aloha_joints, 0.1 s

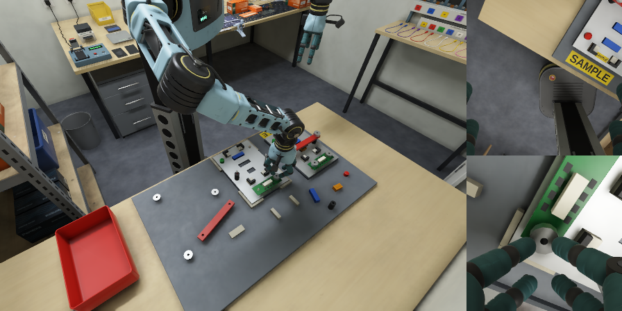R joints 74 41 -111 83 84 -54 -135, 477 -211 75, -1 8 -100, -100 0 1, 12, tips 18 -14 131, 19 14 131, -19 14 131, -19 -14 131. L joints 96 52 -97 113 -87 87 -29, 436 183 315, 0 0 -100, 0 -100 0, 112, tips 19 66 131, 19 -66 131, -19 -66 131, -19 66 131. Torso joints 867. Base. Camera 550 -733 716, -29 60 -75, 91 42 -1
[1.677, 0.907, -1.686, 1.976, -1.524, 1.515, -0.506, 1.00, 0.019, 0.066, 0.131, 0.019, -0.066, 0.131, -0.019, -0.066, 0.131, -0.019, 0.066, 0.131, 1.294, 0.716, -1.944, 1.450, 1.473, -0.946, -2.363, 0.11, 0.018, -0.014, 0.131, 0.019, 0.014, 0.131, -0.019, 0.014, 0.131, -0.019, -0.014, 0.131, 0.867, 0.000, 0.000, 0.000]

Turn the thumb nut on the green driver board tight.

[1.677, 0.906, -1.687, 1.974, -1.524, 1.515, -0.507, 1.00, 0.019, 0.066, 0.131, 0.019, -0.066, 0.131, -0.019, -0.066, 0.131, -0.019, 0.066, 0.131, 1.291, 0.719, -1.945, 1.452, 1.405, -0.911, -1.671, 0.11, 0.018, -0.014, 0.131, 0.019, 0.014, 0.131, -0.019, 0.014, 0.131, -0.019, -0.013, 0.131, 0.867, 0.000, 0.000, 0.000]
